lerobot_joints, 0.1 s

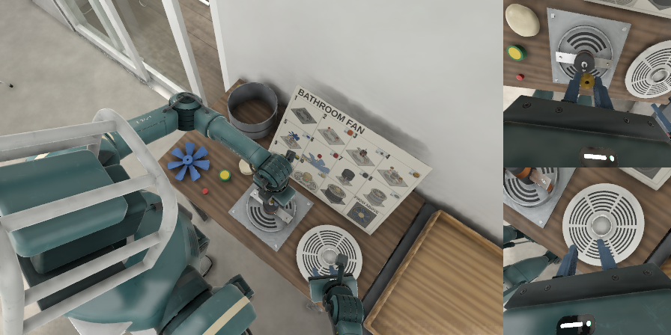R joints -14 87 -19 127 -107 39 -14, 333 -293 85, 28 37 -89, 79 -62 0, 37. L joints 66 6 -80 96 -113 99 89, 372 -54 132, -1 0 -100, 5 -100 0, 25. Torso joints 452. Base. Camera 155 -243 1051, 24 30 -92, 73 -68 -4
{"right_j1.pos": -14.5, "right_j2.pos": 87.1, "right_j3.pos": -19.2, "right_j4.pos": 127.0, "right_j5.pos": -106.7, "right_j6.pos": 38.5, "right_j7.pos": -14.3, "right_grip.pos": 33, "left_j1.pos": 65.5, "left_j2.pos": 6.0, "left_j3.pos": -80.1, "left_j4.pos": 95.9, "left_j5.pos": -113.3, "left_j6.pos": 99.0, "left_j7.pos": 89.0, "left_grip.pos": 22, "t1.pos": 451.9, "forward.pos": 0.0, "left.pos": 0.0, "turn_left.pos": 0.0}

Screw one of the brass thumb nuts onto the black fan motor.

{"right_j1.pos": -14.4, "right_j2.pos": 87.1, "right_j3.pos": -19.2, "right_j4.pos": 127.0, "right_j5.pos": -106.7, "right_j6.pos": 38.5, "right_j7.pos": -14.3, "right_grip.pos": 33, "left_j1.pos": 63.9, "left_j2.pos": -1.6, "left_j3.pos": -81.6, "left_j4.pos": 85.8, "left_j5.pos": -116.8, "left_j6.pos": 95.9, "left_j7.pos": 94.4, "left_grip.pos": 0, "t1.pos": 452.0, "forward.pos": 0.1, "left.pos": -0.2, "turn_left.pos": 0.0}
